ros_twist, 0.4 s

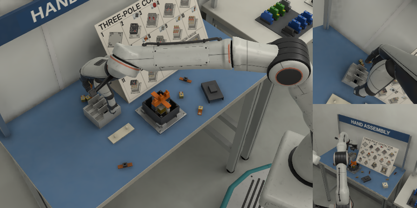R 772 178 89, -1 0 -100, 95 -33 -1, 69, tips 22 5 177, 22 128 178, 8 62 106, -14 57 94, -30 56 85. Base. Camera 230 835 1115, 28 -55 -79, -89 -45 0

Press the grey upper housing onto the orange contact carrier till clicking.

twist: {linear: {x: -0.002, y: -0.001, z: -0.023}, angular: {x: 0.00, y: 0.00, z: 0.00}}
gripper: {position: 0.069}
thumb: {thumb_x: 0.000, thumb_y: 0.000, thumb_z: 0.000}
index: {index_x: 0.000, index_y: 0.000, index_z: 0.000}
middle: {middle_x: 0.000, middle_y: 0.000, middle_z: 0.000}
ring: {ring_x: 0.000, ring_y: 0.000, ring_z: 0.000}
little: {little_x: 0.000, little_y: 0.000, little_z: 0.000}
cmd_vel: {linear: {x: 0.000, y: 0.000}, angular: {z: 0.000}}
